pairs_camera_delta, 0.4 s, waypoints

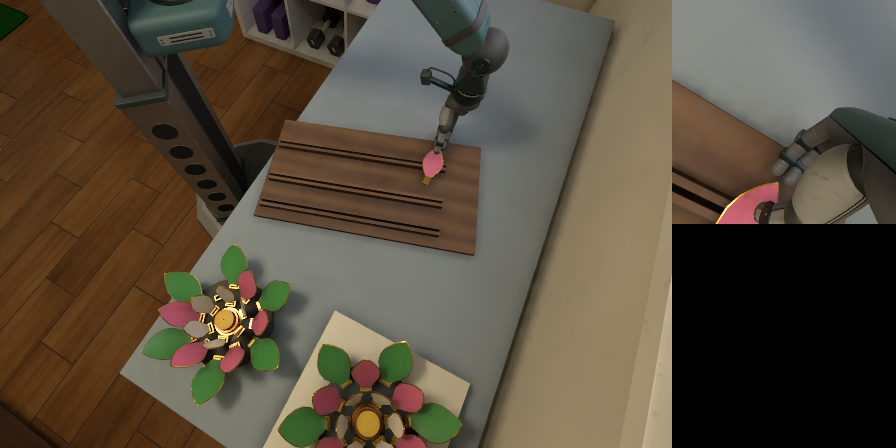R 242 -184 789, -20 82 53, 34 -45 83, 28, tips 15 25 125, 21 68 125, 4 69 125. Base. Camera 710, -4 -39 -92

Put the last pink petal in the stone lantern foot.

position x=-10 y=+23 z=-4 rotation rx=-0.1 ry=+0.1 rz=-0.3 grip=-1 thumb thumb_x=+0 thumb_y=+0 thumb_z=+0 index index_x=+0 index_y=+0 index_z=+0 middle middle_x=+0 middle_y=+0 middle_z=+0 | base forward=+0 left=+0 turn_left=+0.0
